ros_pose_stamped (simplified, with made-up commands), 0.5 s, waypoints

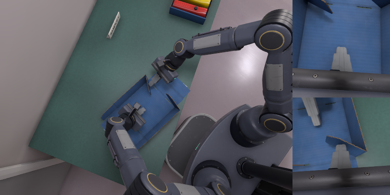R 517 -23 52, 16 69 -71, 97 -22 0, 0. L 475 98 17, -7 -58 -81, -99 12 0, 0. Base. Camera 375 175 972, 13 -14 -98, -77 -64 -1
right_pose: {position: {x: 0.5173, y: -0.0226, z: 0.0520}, orientation: {x: -0.723, y: -0.575, z: -0.300, w: 0.240}}
right_gripper: {position: 0.0000}
left_pose: {position: {x: 0.4747, y: 0.0978, z: 0.0171}, orientation: {x: 0.630, y: -0.713, z: 0.204, w: 0.228}}
left_gripper: {position: 0.0000}
base: {forward: 0.0000, left: 0.0000, turn_left: 0.000}

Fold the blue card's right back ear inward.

right_pose: {position: {x: 0.5476, y: 0.0052, z: 0.0378}, orientation: {x: -0.722, y: -0.575, z: -0.300, w: 0.240}}
left_pose: {position: {x: 0.4741, y: 0.0978, z: 0.0105}, orientation: {x: 0.632, y: -0.713, z: 0.201, w: 0.227}}
base: {forward: -0.0001, left: 0.0000, turn_left: 0.000}
